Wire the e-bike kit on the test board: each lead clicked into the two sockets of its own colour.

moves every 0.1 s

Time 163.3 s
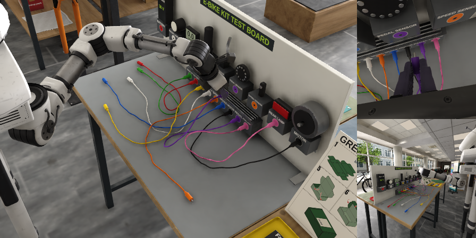C542 R538715523543587525549500413012e429673543

R501513519500493500500
R500507509
hold
hold
hold
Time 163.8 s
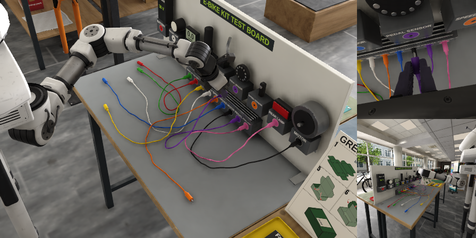C542 R538717526542587527553500415012e429674544

R503500501500500499500
R506500503
R510500506501501499500
R513499508
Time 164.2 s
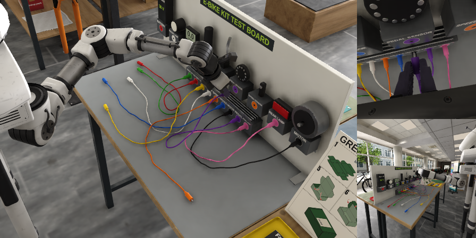C542 R541717528543586527552500415012e430675543

R512499507
R510500506500500499500
R508500505
R507500505e505498497
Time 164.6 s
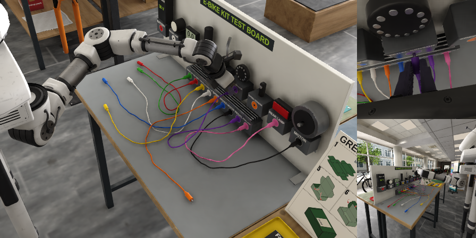C542 R545717530544586527552500415012e433676542

R508500505501500499500
R509500506502500498500
R510501506
R510501506501500497500
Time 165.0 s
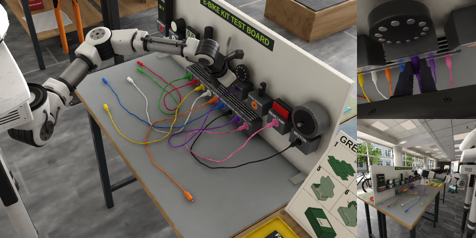C542 R546717531544586528552501415013e434676541

R508501505
hold
R505501503501500498500
R503501502501500499500
R501501500500500499500
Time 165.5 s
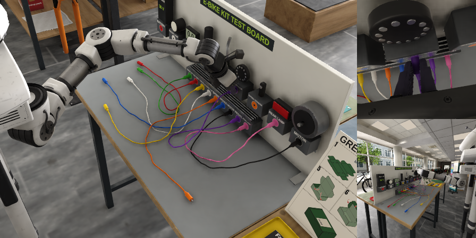C542 R546717531543586528553501415012e435676541

R500501499
R499501499500500500500
hold
hold
R499500499499501501512
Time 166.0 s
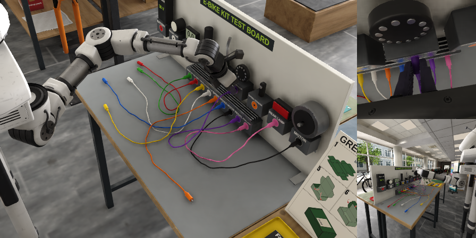C542 R546717531544585528553500415012e434676542

hold
hold
R499501499500500500500
hold
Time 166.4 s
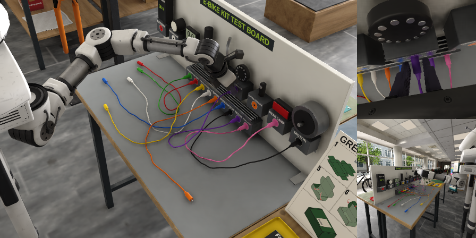C542 R546717531544586527552500415025e434676542

R500500500
R500499500
R499496498500502500500
R496491497500505500500
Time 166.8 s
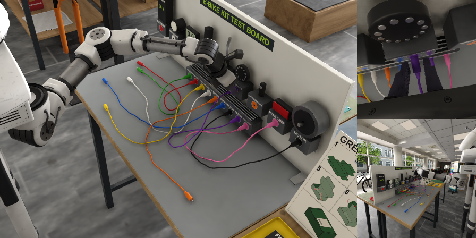C542 R546716531544586526551500414024e434676542

R492484493500510500500
R489480488500515500500e485492505
R486481479500518500500
R485486470500519500500
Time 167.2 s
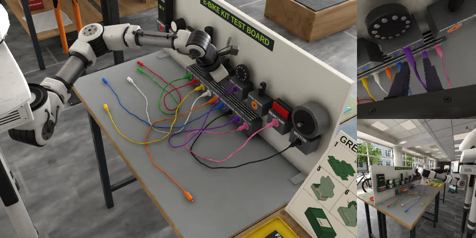C542 R541709524549586517532500405024e428674544

R484492463500519500500
R484497459500519501500
R483499458499519501500e493503504
R484499458499519500500e495503503
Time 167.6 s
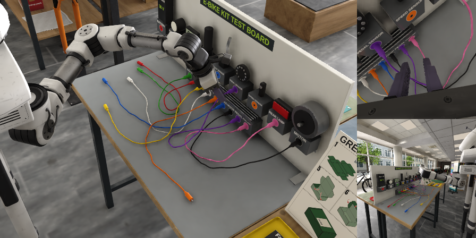C542 R534708508551586503506500400024e425675546

R483500458500520500500e496505503
R483502458500520500500e500507502
R484505458500519501500e501508502
R484507459499519501500e502510502
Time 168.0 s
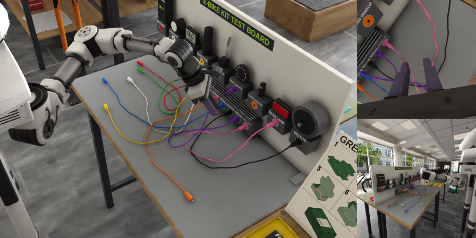C542 R527709491550586490479501402024e424677547

R483509459500520500500e504512501
R483510460500520500500e505513501
R483513460500519500500e508513499
R483514460499519501500e509514499
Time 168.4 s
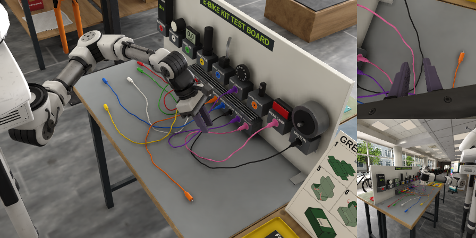C542 R520714475545586477453501412024e426682547

R483515460499520501500e510512498
R483516461500520500500e512514497
R483520461500519500500e513515496
R484525463500518500500
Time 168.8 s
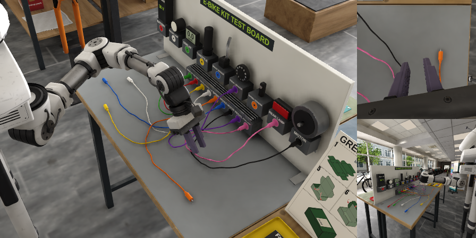C542 R513721459536587465431500428024e431687546

R486530469500515500500
R489533476500511500500
R491535482500508501500
R493535486500507501500e505517498
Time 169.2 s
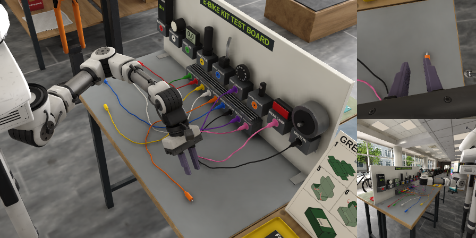C542 R509734450530587461421500439024e435696544

R494534487500506500500
R495533488500506500500
R496526491500505500500
R497518494
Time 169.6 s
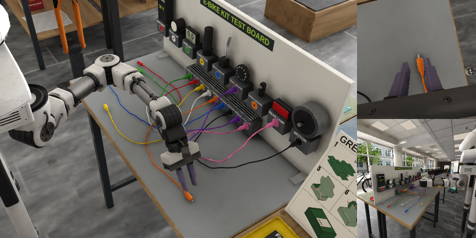C542 R507746446527587458416500445024e437702543

R498509497500501500500
hold
hold
hold
R500505500e499498501
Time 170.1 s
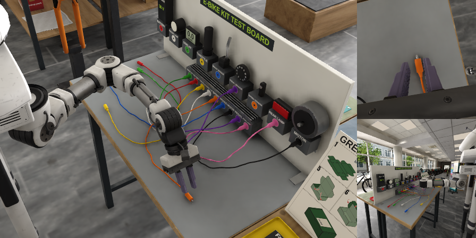C542 R507748445527587458416500446024e437704543

R500511500
R499518500
R499521499
R500518500
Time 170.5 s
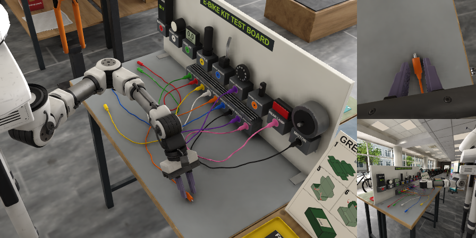C542 R507755445527587458416500446024e437706543

R500512500
R500506500
R500503500
hold
R500502500500500500476
hold
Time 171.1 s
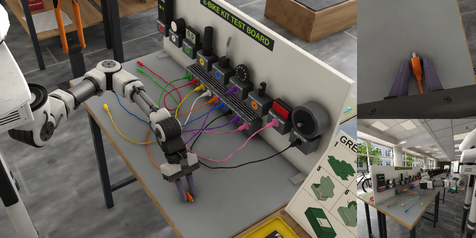C542 R507757445527587458416500446024e436708543

hold
hold
hold
R499502499
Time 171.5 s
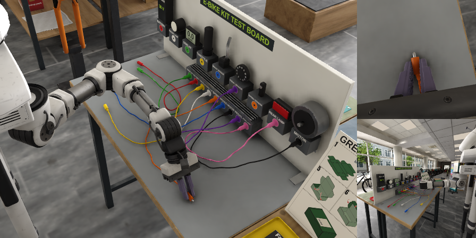C542 R507757446528587458416500446012e436708543

R499501499
R499496500500499501500
R499488501500497501500
R500473502500494500500e500483501
R499462503500492500500e500476501
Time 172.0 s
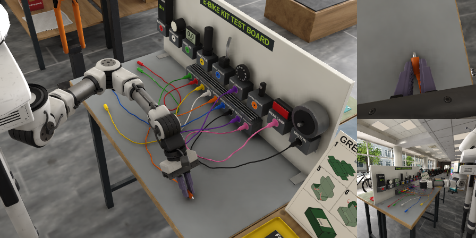C542 R507752446529587459418500442012e436706543

R499455504500491500500e499472502
R500454506500491500500
R505454510500488500500
R511457515500484500500e498471499
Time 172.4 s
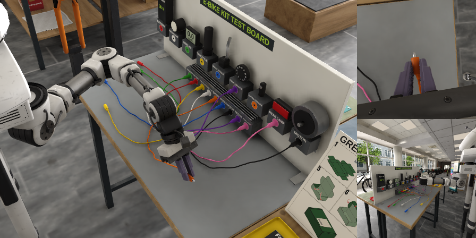C542 R507734448534587464427500431013e436695544

R518465520500482500500e497474500
R521472523500481500500e498476498
R524476525500480500500
R523478525500480500500
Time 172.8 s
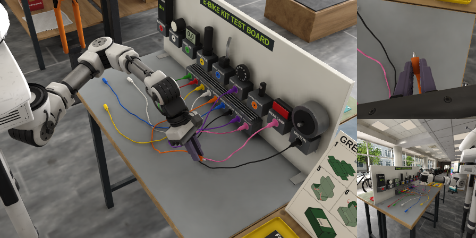C542 R515721457542587474448500415013e435685543

R524478525500480500500
R524479526500480500500
R524481526500480500500e503479493
R523484526501481500500
